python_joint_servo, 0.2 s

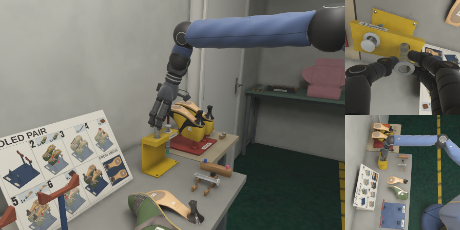R joints 100 -8 -102 52 -67 17 1, 943 310 1067, 12 29 -95, -90 44 2, 15, tips 0 -19 176, 15 19 177, -15 19 177. Torso joints 729. Base. Camera -11 377 1380, 95 -12 -28, -12 -99 2
arm.servo_j([1.753, -0.135, -1.778, 0.914, -1.167, 0.303, 0.026])
arm.gripper.move(0.015)
arm.move_thumb(0.000, -0.019, 0.176)
arm.move_index(0.015, 0.019, 0.177)
arm.move_middle(-0.015, 0.019, 0.177)
torso.move(0.729)
base.move(0.000, 0.000, 0.000)

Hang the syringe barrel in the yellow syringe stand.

arm.servo_j([1.743, -0.134, -1.780, 0.918, -1.160, 0.294, 0.027])
arm.gripper.move(0.002)
arm.move_thumb(0.000, -0.020, 0.176)
arm.move_index(0.015, 0.018, 0.177)
arm.move_middle(-0.015, 0.018, 0.177)
